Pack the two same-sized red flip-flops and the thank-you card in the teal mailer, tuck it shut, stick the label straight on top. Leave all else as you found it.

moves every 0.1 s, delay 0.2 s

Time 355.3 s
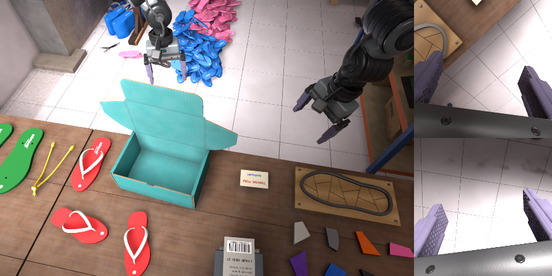C556 R471660418503599486401501487094e434569489 L568645358480598506455485588094e644540375

hold
R486495494497499499500 L513495495498503503500
R465488484492497498500 L533486486496507507500
R452484479489496498500 L546485480494511512500
R448482477488496498500 L550490478491514517500
R448482477488495497500 L550495479491515518500
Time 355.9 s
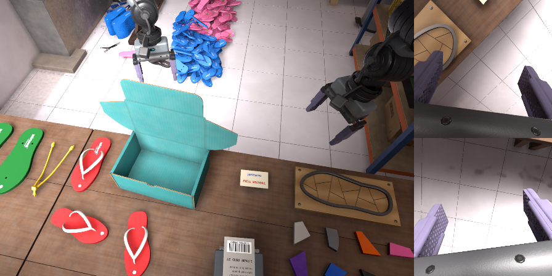C556 R461657413505598479401502484094e433563491 L577641354473596504463486592094e653538377

R449482477488495497500 L550497479491515517500
R448481477488496498500 L550498479491514516500e547514529
R449481478488496498500 L551499480492514516500
R449481478488496497500 L542499484493511512500
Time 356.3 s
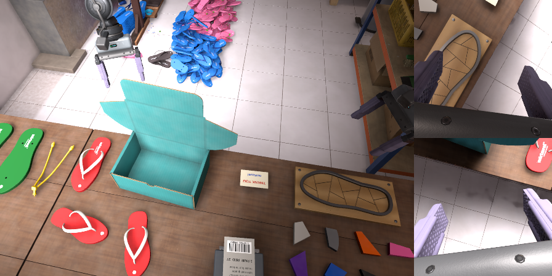C556 R438649403511592462403502477094e431549495 L599639345449586500487492599094e681539388

R449482477488496497500 L524499490495506507500
R448482477488496498500 L510499495498503503500
R449482478488496498500 L503500498500501501500
R464487484492497498500
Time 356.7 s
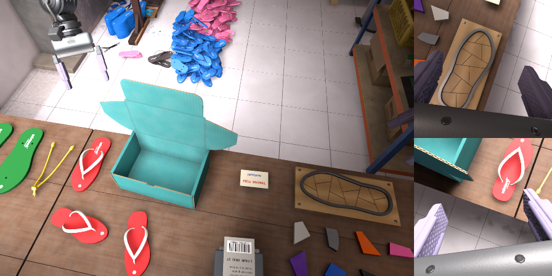C556 R415641393518583447405501470094e431551494 L615638339436577501501500600094e692544396

R485494493
R497500499499500501500
hold
hold
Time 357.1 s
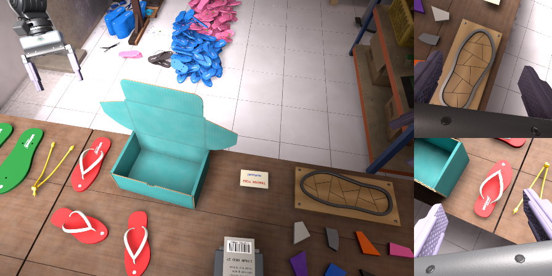C556 R403636388522577440406500466094e432560487 L615638338436577501502500600094e692544396

L500500500
hold
hold
B498496504
B495490509
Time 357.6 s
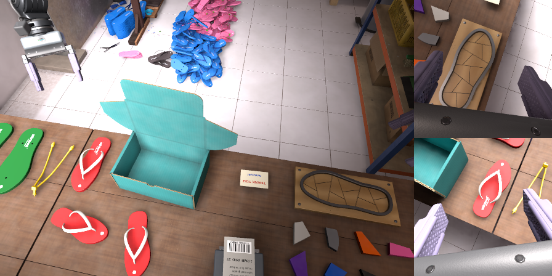C556 R402636388521576439406499466094e432560488 L615638339436577501502500600094e692544396

B492484516
B489478522
B486472527
B483466532
